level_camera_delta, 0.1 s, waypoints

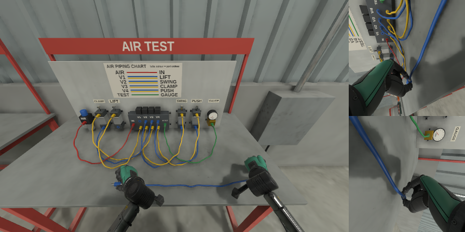R 396 507 308, 76 64 10, -12 -1 99, 0, tips 11 36 123, 26 54 125, 7 44 69, -10 40 61, -21 40 55. L -235 517 262, -75 66 -1, 3 1 -100, 2, tips 15 -34 124, 16 -58 125, 7 -44 70, -10 -40 62, -21 -40 56. Base. Head 0 30. Camera 1395, 0 54 84, 100 0 0

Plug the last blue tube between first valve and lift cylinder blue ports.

R481433518505479501500t511516495i493483492m500500496r500501496l500500498 L499449534506523495498t501492498i501509497m500500496r500500496l500500497 B500500500 E501500
